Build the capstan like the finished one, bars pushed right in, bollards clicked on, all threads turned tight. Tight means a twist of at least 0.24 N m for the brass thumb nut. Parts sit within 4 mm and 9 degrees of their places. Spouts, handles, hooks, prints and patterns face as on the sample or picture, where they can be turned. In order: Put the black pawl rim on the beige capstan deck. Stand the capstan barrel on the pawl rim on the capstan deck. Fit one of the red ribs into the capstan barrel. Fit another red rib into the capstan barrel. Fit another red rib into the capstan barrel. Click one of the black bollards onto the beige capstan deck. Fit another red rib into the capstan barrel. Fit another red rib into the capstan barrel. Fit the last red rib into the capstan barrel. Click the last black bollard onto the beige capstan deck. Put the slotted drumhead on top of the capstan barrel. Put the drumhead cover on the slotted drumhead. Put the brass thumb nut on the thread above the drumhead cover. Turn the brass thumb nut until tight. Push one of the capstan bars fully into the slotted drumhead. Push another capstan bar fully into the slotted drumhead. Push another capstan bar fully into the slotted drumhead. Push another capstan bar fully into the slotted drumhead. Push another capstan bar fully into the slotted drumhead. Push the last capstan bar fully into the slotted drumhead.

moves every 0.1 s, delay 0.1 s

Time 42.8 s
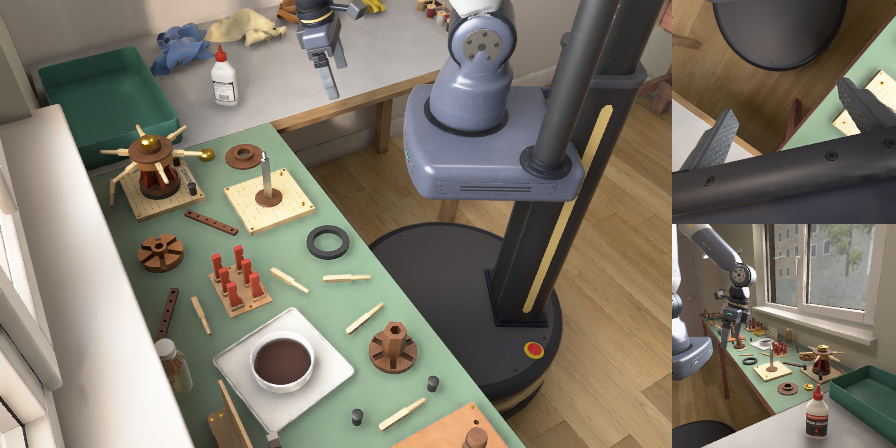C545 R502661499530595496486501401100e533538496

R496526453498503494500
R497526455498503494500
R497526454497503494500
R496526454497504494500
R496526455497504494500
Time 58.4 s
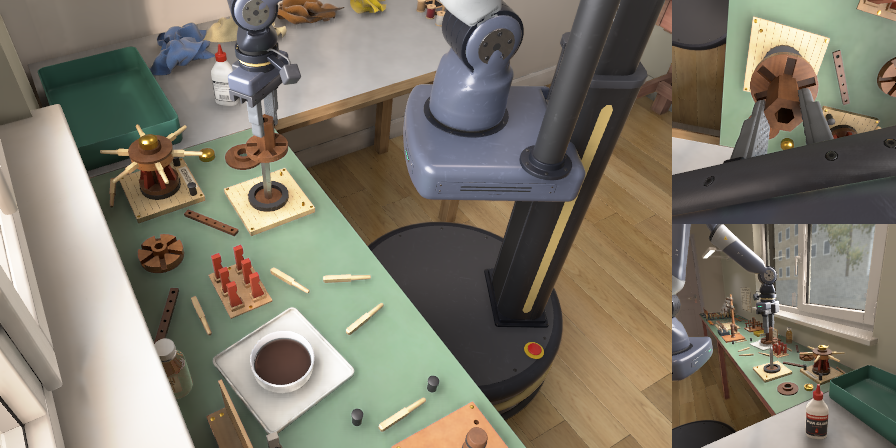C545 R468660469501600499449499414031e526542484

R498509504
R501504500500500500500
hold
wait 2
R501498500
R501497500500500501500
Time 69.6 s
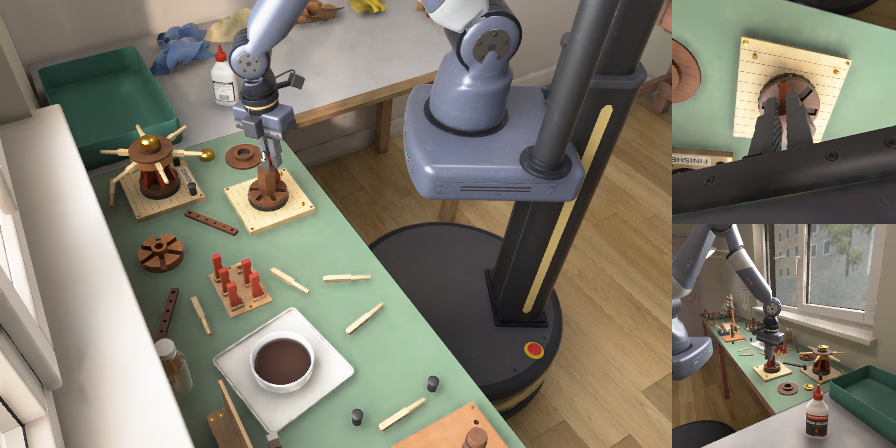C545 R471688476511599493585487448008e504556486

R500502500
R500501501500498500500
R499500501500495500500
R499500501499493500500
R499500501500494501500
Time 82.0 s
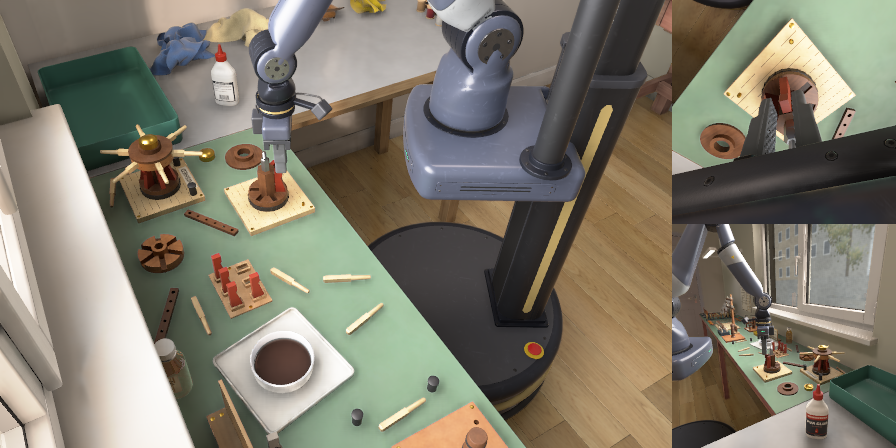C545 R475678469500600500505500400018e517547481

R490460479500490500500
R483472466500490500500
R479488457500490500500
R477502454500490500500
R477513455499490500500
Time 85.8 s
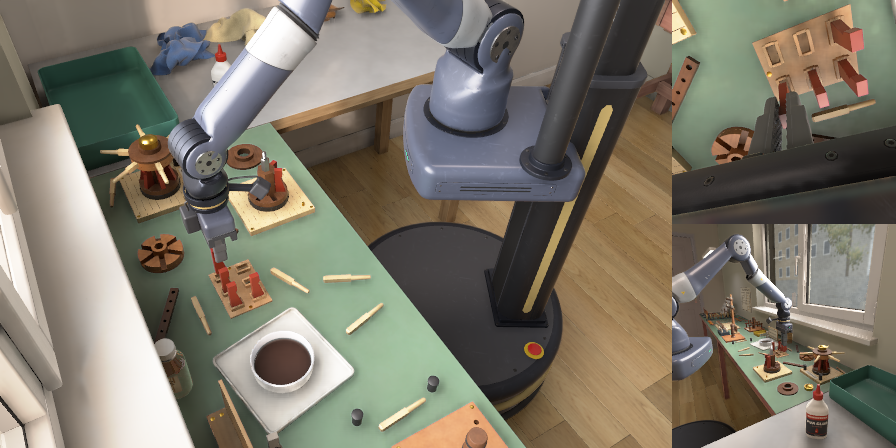C545 R452691420500600500542500409008e501573453

R502491509501518500500
R502492511501519500500
R503494511501519500500
R503494511501518501500
R503494511501518500500
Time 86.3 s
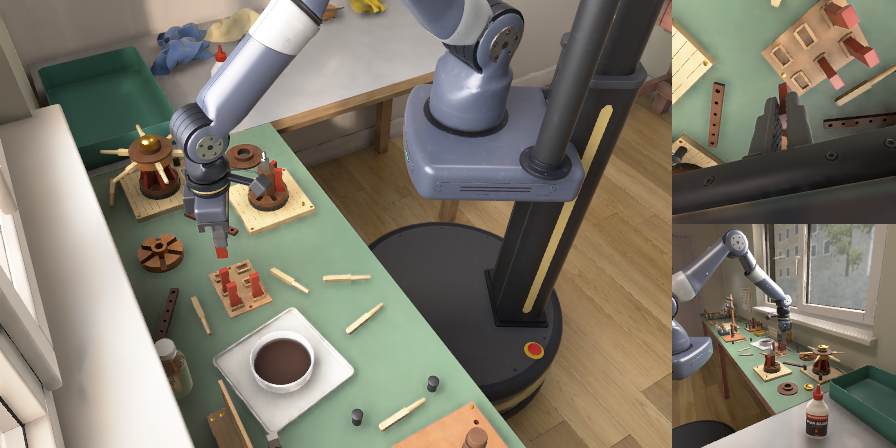C545 R453687426500600502506502400008e503568456

R503495512501519500500
R504496512501519500500
R504495512501518500500
R503495512501518500500
R503496512501519499500
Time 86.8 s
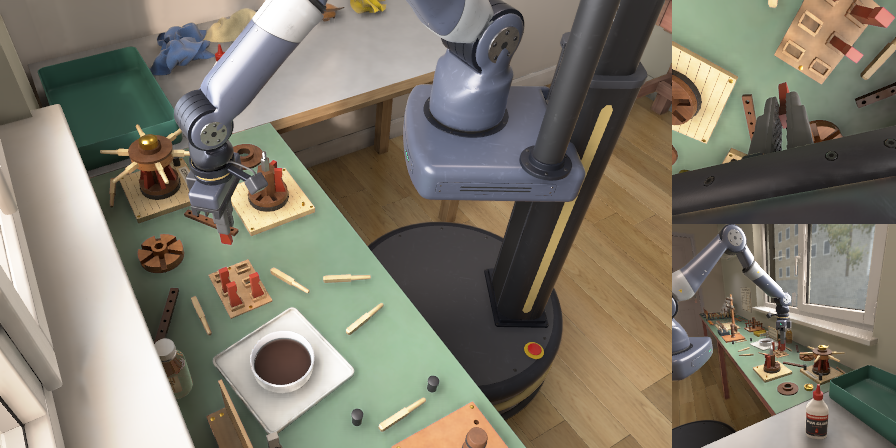C545 R454685432501600503471504404008e504565459

R503497512501519499500
R503497512500519500500
R504496512500519500500
R504496512501518500500
R504497512501518499500
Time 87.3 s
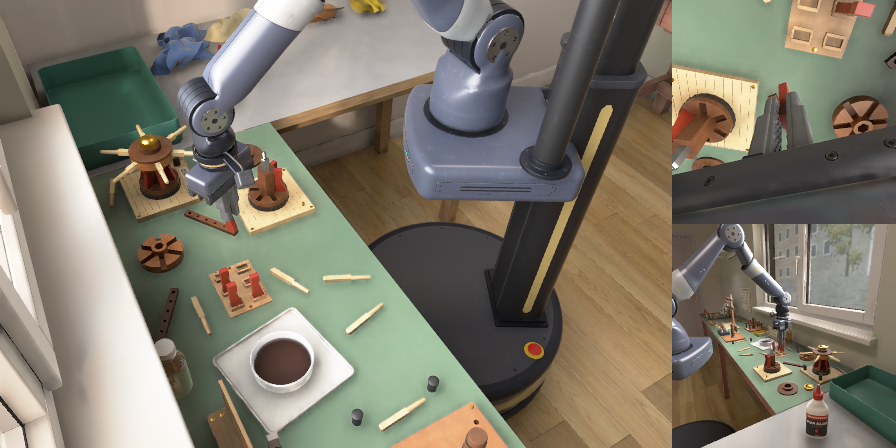C545 R455684437503600504442505419008e504563462

R504498512501519499500
R503498512501519499500
R503497512500518500500
R504497512500518500500
R504498512501519499500
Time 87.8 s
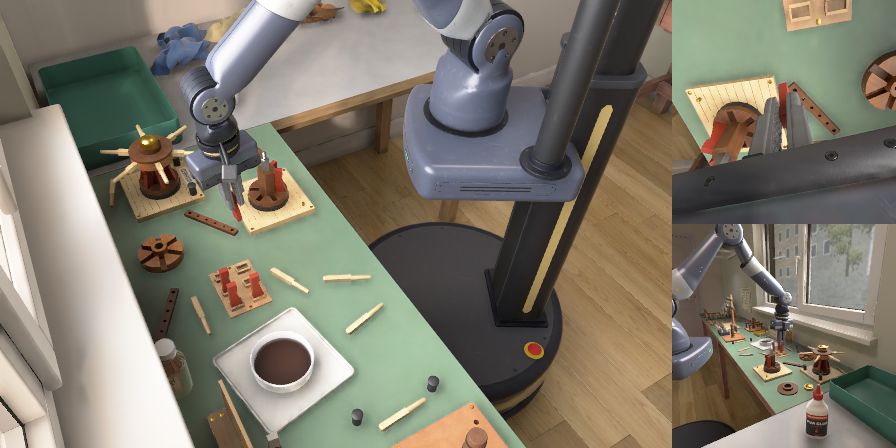C545 R457682444506600503416507447008e504561466

R504498512501519499500
R504498512500519499500
R504498512500518499500
R503499511500518499500
R503499511500518500500
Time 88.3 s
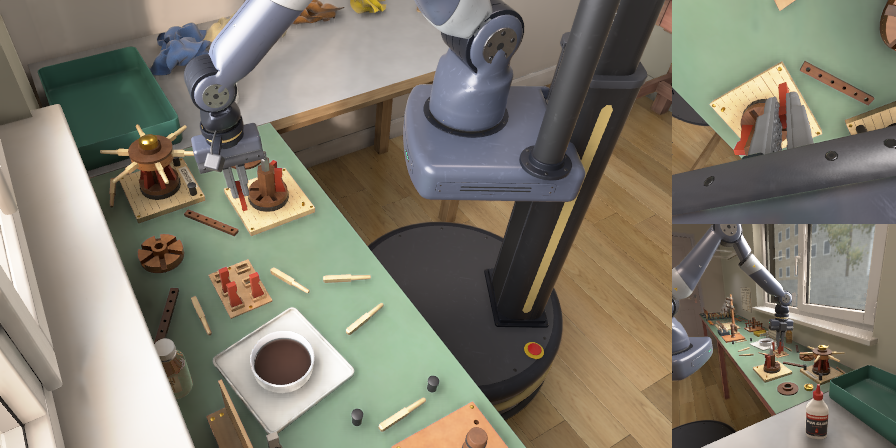C545 R458682450509600501403509480008e504559470

R504499512500518499500
R505500512500519499500
R504500511500519499500
R504500511500519499500
R504501511500518499500
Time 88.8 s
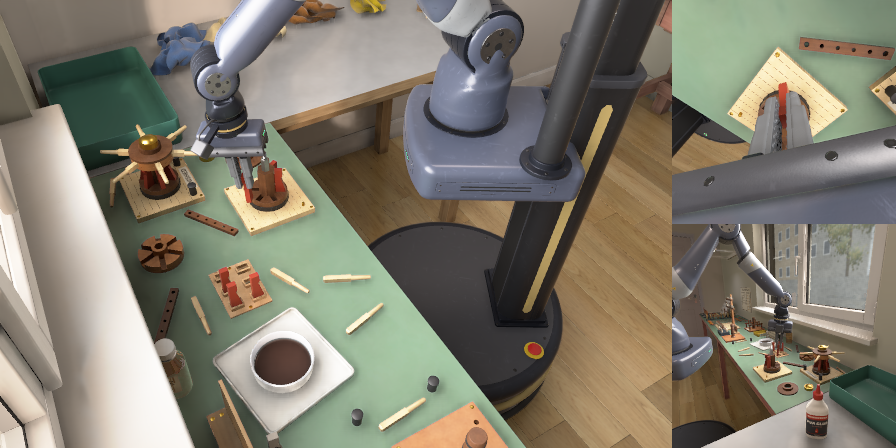C545 R460682456511599498402511515008e504558474

R504502511500518499500
R504502511500518500500
R504504510500516500500
R504506509499513499500
R505508507500508499500
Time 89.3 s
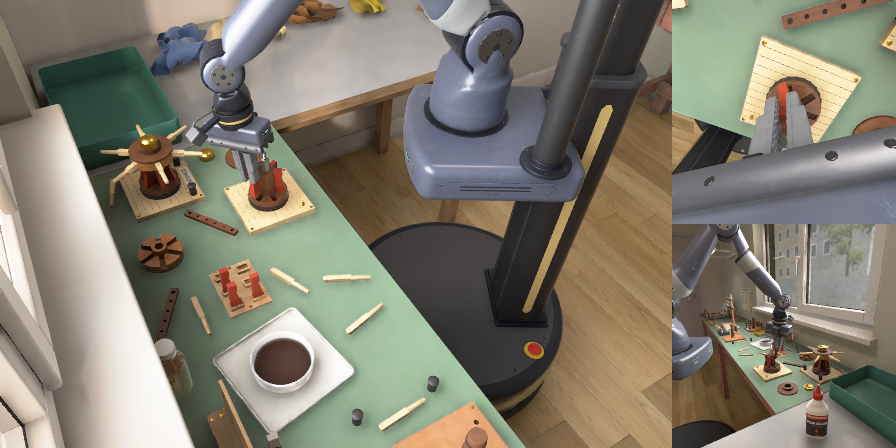C545 R462684461511599494411513544008e503558478

R505508507500503500500
R503506505
hold
R501500501
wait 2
R501501501500501500500
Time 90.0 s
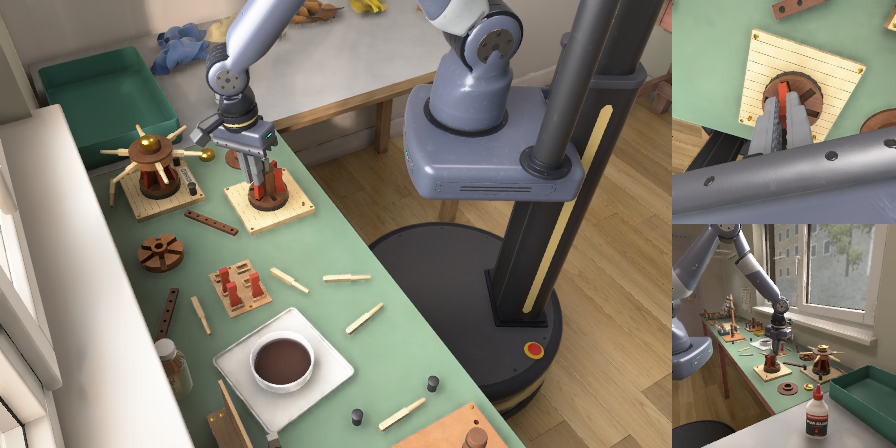C545 R463687463511599494412513547008e502559479

R502502502500502500500
R502502502
R501502501
R500501501500503500500
R498500502500505500500
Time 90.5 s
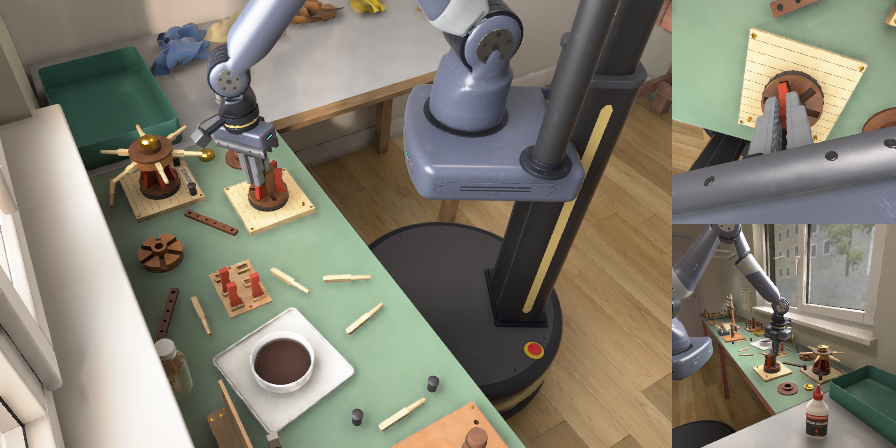C545 R463688464511599493413513548008e502559479

R498500502501506500500
R499500502501506500500
R501501501502504503500
R503501500504500506500
R504502498505496507500
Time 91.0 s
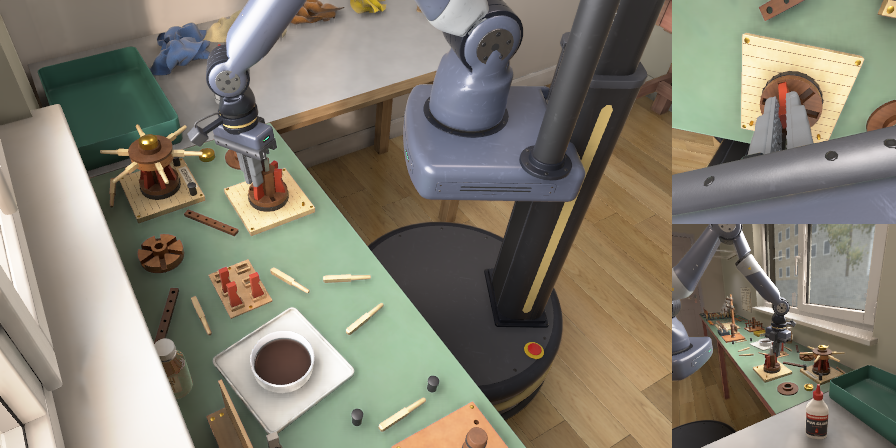C545 R463689464509599494418511557008e501559479

R504502498504494506500
R503502499502495504500
R502502500500497501500
hold
hold
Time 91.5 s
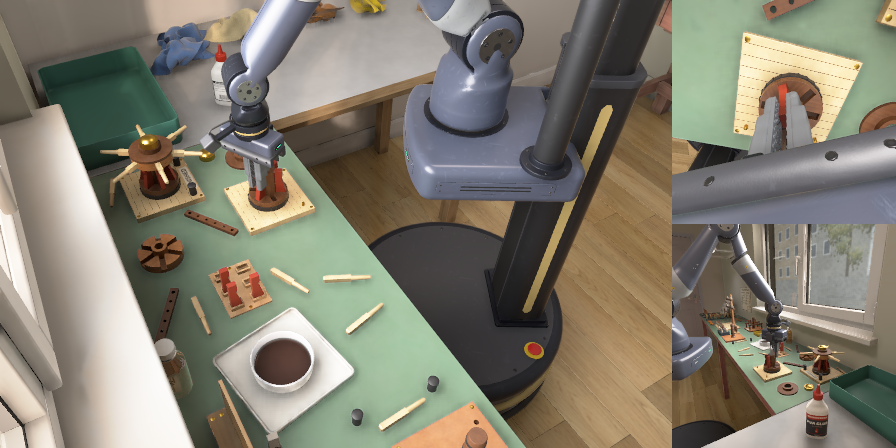C545 R464690463500600500414501550008e504558476

R501500500500500500525
hold
hold
R500500501
hold
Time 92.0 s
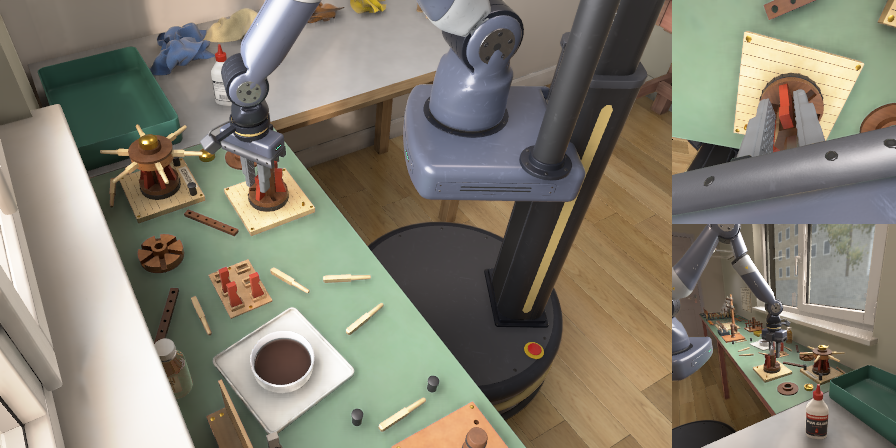C545 R464690463501600500413501550026e504558476

hold
R501498501
R501493501
R501487500
R503480495500498500500
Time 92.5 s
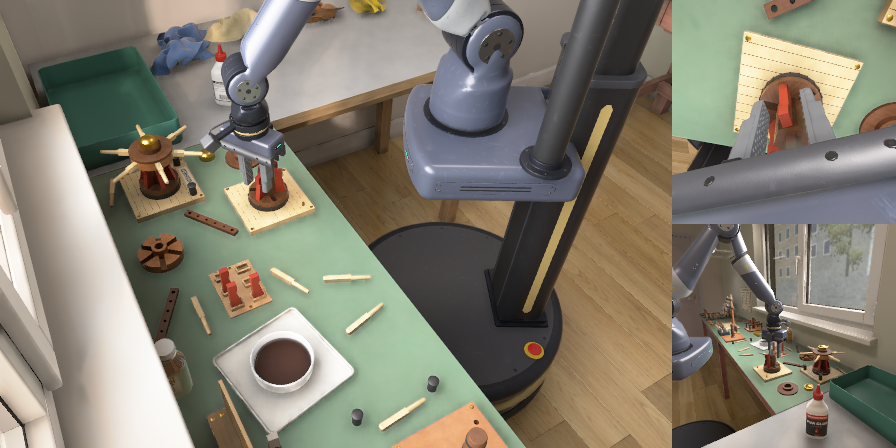C545 R464689463501600499414501550033e505557476

R506476487500497500500
R512482471500494500500
R518493457500491500500
R520500450500490500500
R521502449500491500500
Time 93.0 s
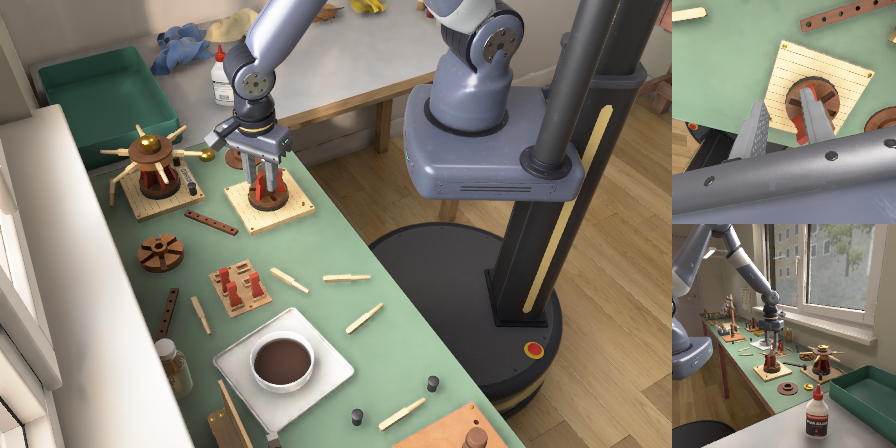C545 R470681449501600500409501540033e513553468

R520503451499491500500
R520503451499490500500
R521504451499490500500
R521505450499490500500
R520505451500491500500
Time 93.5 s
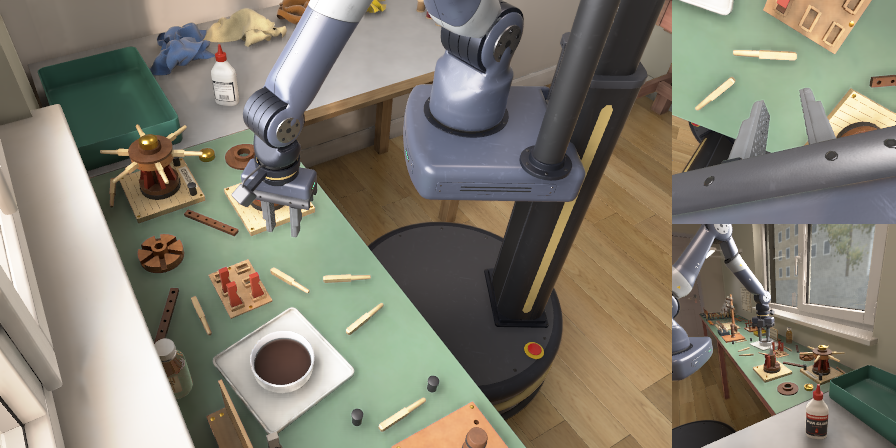C545 R482683422500600500403500523033e519556453

R520505450500490500500
R520506451499490500500
R521506451499490500500
R520506451499491500500
R520507450499491500500
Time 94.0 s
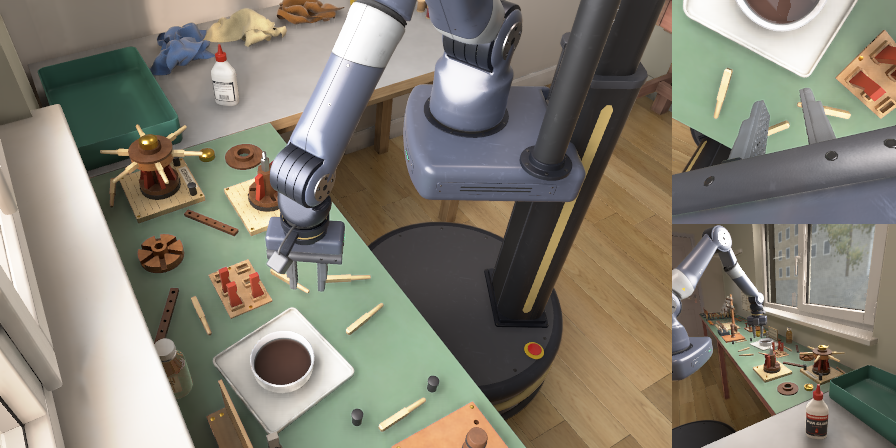C545 R492686397500600500400500507033e524562440

R520507451500490500500
R520507452500490500500
R520508451499490500500
R520509452499491500500
R518508458499492500500
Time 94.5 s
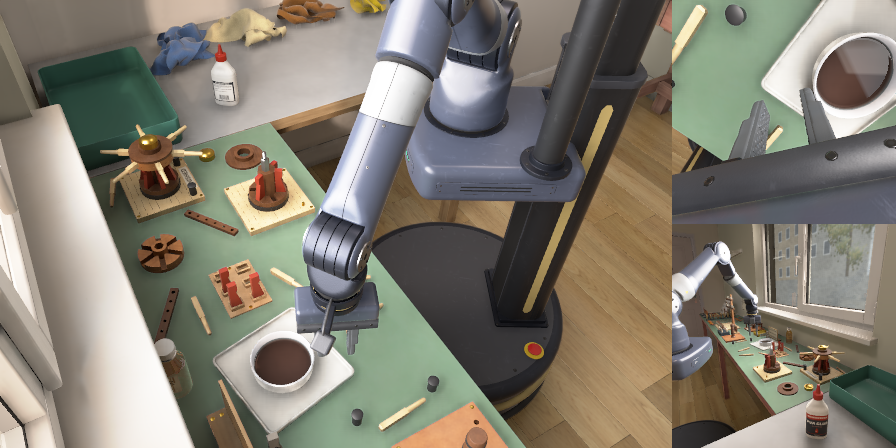C545 R504691367500600500401500486033e531577423

R515508465499493500500
R510506476500495500500
R506505487500497500500
R502502495
hold
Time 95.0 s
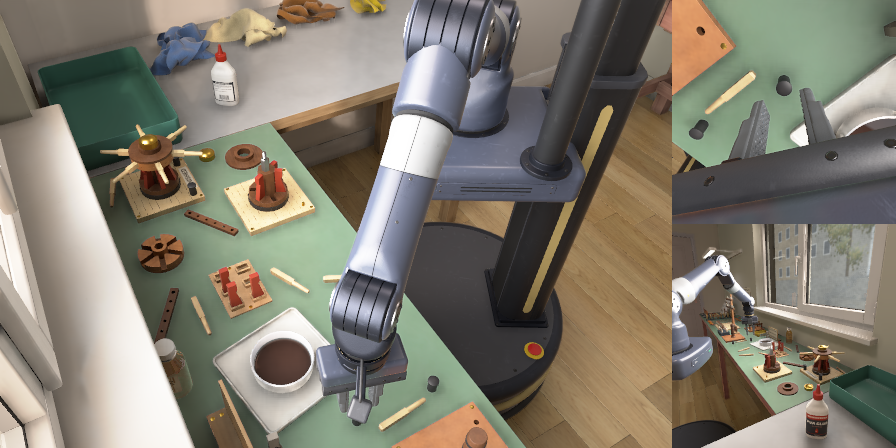C545 R511695353500600500403500477033e534586416

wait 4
R499499500
hold
hold
hold
R500505501
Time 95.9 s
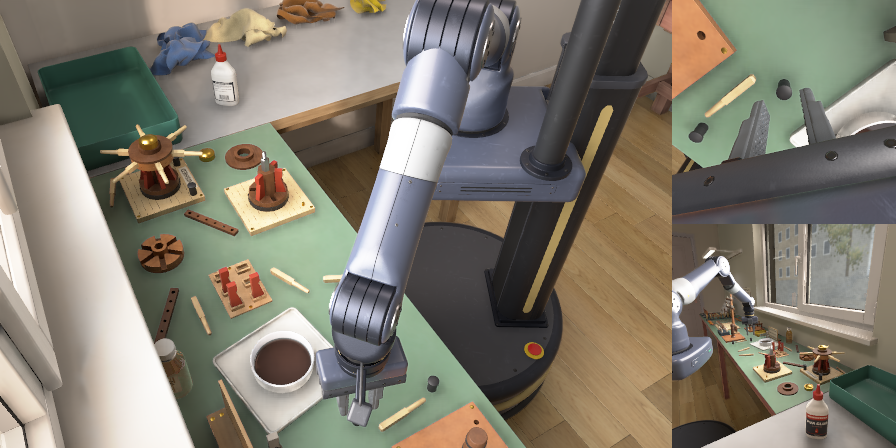C545 R510695353500600500403500477033e534586416

R500511501
R500516501
R500517501
R500515501
R500509501
